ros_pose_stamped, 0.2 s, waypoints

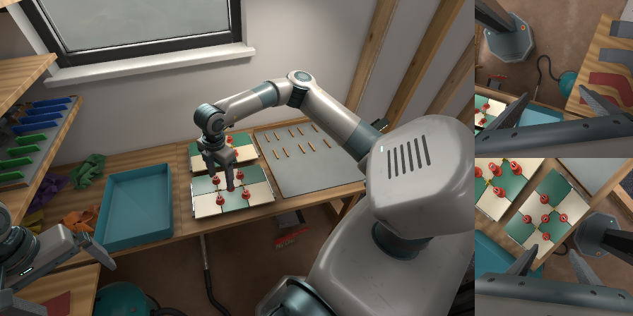R 526 34 217, 0 0 -100, -99 -11 0, 80. L 435 479 315, 0 0 -100, 0 100 0, 128. Base. Camera 88 289 817, 56 -43 -70, -65 -75 -6
right_pose: {position: {x: 0.5260, y: 0.0336, z: 0.2171}, orientation: {x: 0.746, y: -0.666, z: 0.002, w: 0.001}}
right_gripper: {position: 0.0804}
left_pose: {position: {x: 0.4349, y: 0.4793, z: 0.3149}, orientation: {x: -0.001, y: -1.000, z: 0.000, w: 0.001}}
left_gripper: {position: 0.1280}
base: {forward: 0.0000, left: 0.0000, turn_left: 0.000}

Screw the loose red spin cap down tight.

finished: true
